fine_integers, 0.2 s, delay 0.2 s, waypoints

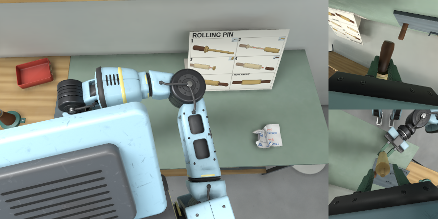R 405 9 294, -1 0 -100, -36 93 0, 52. L 407 3 128, 81 -58 0, 58 81 -1, 24. Base. Camera 75 -150 1097, 35 -10 -93, -28 -96 0
40479,875,29380,5717,-30797,17,5177,40670,286,12784,4742,15154,-4967,2353,0,0,0

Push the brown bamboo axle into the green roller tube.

40545,841,32182,5724,-30941,129,5177,40685,276,12798,4741,15151,-4968,1,12,33,8
